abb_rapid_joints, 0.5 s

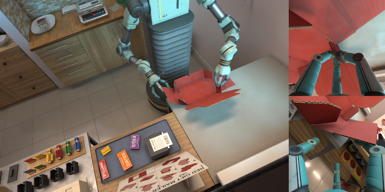R joints -15 27 -12 118 29 -42 93, 438 -213 802, 81 29 -51, 43 -89 17, 101, tips 0 -58 147, 50 29 147, -50 29 147. L joints 44 28 -48 93 77 -97 -29, 570 133 848, 30 -24 -92, 26 95 -17, 0, tips 0 9 146, 5 -4 146, -5 -3 145. Torso joints 425. Base. Camera 1108 -426 1802, -57 6 -82, 32 93 -16
T_ROB_R: MoveAbsJ [-15.3,27.3,-12.1,117.9,29.5,-41.5,93.1], vmax, fine, tool0;
T_ROB_R: g_MoveTo 100.7;
T_ROB_R: Set_thumb [0.0,-58.5,146.6];
T_ROB_R: Set_index [50.4,29.5,146.7];
T_ROB_R: Set_middle [-50.4,29.0,146.8];
T_ROB_L: MoveAbsJ [43.5,27.6,-48.2,92.5,76.9,-97.4,-29.3], vmax, fine, tool0;
T_ROB_L: g_MoveTo 0.0;
T_ROB_L: Set_thumb [0.0,9.0,145.5];
T_ROB_L: Set_index [5.3,-3.9,145.6];
T_ROB_L: Set_middle [-4.7,-3.4,145.0];
Set_torso [425.0];
Set_base [0.0,0.0,0.0];

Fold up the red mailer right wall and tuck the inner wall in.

T_ROB_R: MoveAbsJ [-15.1,27.3,-12.2,117.6,29.5,-41.6,93.1], vmax, fine, tool0;
T_ROB_R: g_MoveTo 101.4;
T_ROB_R: Set_thumb [0.0,-58.7,146.5];
T_ROB_R: Set_index [51.3,30.0,146.7];
T_ROB_R: Set_middle [-50.8,29.1,146.7];
T_ROB_L: MoveAbsJ [41.6,24.9,-49.8,94.8,74.5,-103.5,-14.1], vmax, fine, tool0;
T_ROB_L: g_MoveTo 31.9;
T_ROB_L: Set_thumb [0.0,-15.7,128.6];
T_ROB_L: Set_index [-24.3,13.9,117.7];
T_ROB_L: Set_middle [24.5,14.2,117.8];
Set_base [-0.1,0.0,0.0];
